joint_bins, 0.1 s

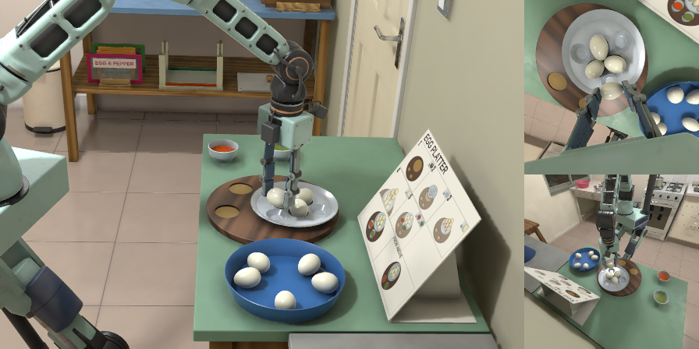R joints -31 42 4 87 -2 52 -27, 490 312 86, -3 1 -100, 88 -48 -3, 48. Torso joints 262. Camera 764 -946 819, -21 85 -48, 96 26 5

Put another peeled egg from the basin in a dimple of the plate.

127 129 128 128 128 127 129 87 128
